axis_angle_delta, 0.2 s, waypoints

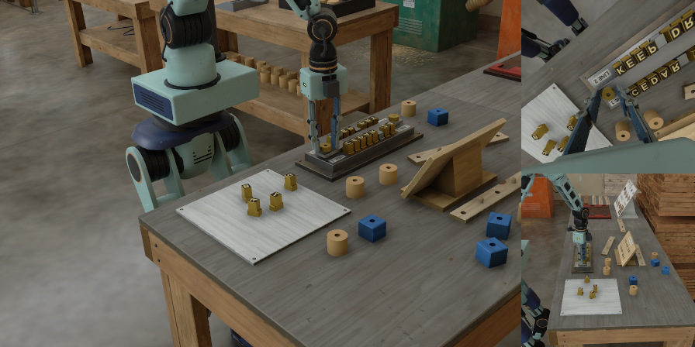R 391 131 65, 0 0 -100, 33 94 0, 38. Base. Camera 1372 -797 704, -71 53 -47, 62 78 -7

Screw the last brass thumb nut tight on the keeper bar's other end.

position: 0.0 0.0 0.0; rotation: 0.00 0.00 1.00 8.5; gripper: 2.2
base: 0.0 0.0 0.0
